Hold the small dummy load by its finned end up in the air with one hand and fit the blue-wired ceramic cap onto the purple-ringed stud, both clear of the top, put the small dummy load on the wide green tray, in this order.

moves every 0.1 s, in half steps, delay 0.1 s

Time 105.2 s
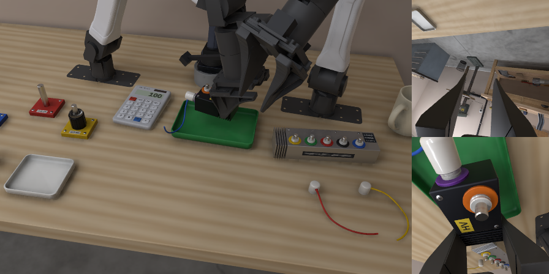C542 R517633420526596485538504592050 L517591368444573462570517430042

hold
R503480497495498497500
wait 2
R503482497
R506486498497498497500
R511494494497496497500
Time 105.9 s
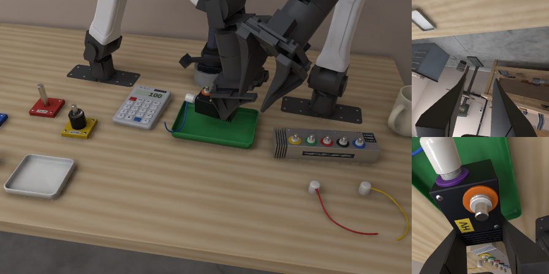C542 R517634420526595485537505593050 L517591368444573462570517430042

R515506493497494497500
R521520493497494497500
R515530493499494498500
R507534496
R503530503
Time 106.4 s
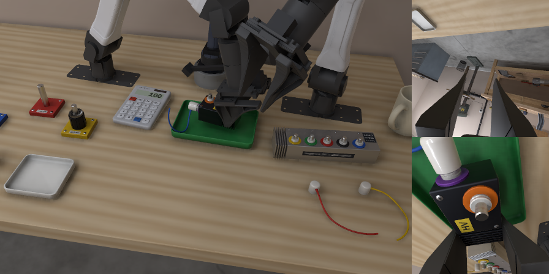C542 R519638419527595485534505594050 L517591368444573462570517430042

R500522503500498500500
R501510502502498499513
R503506500
R503506503501498502500
hold
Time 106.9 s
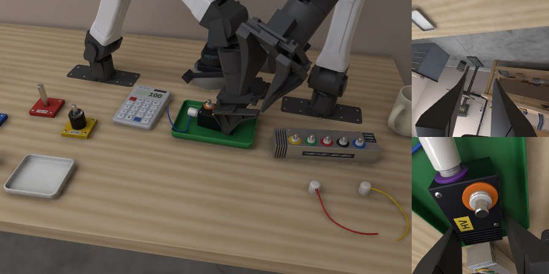C542 R519643419527595486533504594063 L517591368444573462570517430042

hold
hold
R504492499500500500500
R510480497
R520460496
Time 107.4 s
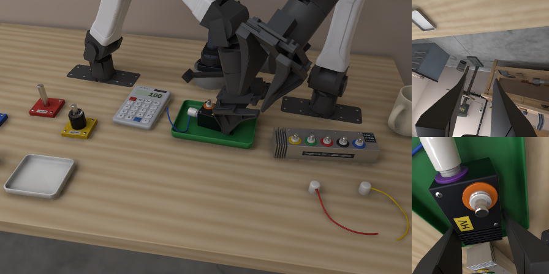C542 R519642419526596486533504594063 L517591368444573462570517430042

R531442500498502501500
R544426513
R553422524
R546436527
R531456521
